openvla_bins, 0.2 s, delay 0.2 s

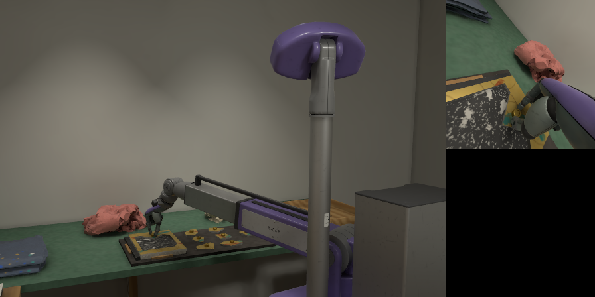R -283 341 1793, 1 100 10, -75 -6 66, 0, tips 15 35 122, 16 65 122, 7 33 70, -8 28 65, -17 31 56. Base. Camera 601, 0 -99 -12

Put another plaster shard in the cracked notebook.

128 128 128 128 128 128 16 128 125 128 128 130 128 128 128 132 128 128 130 128 128 130 128 128 128
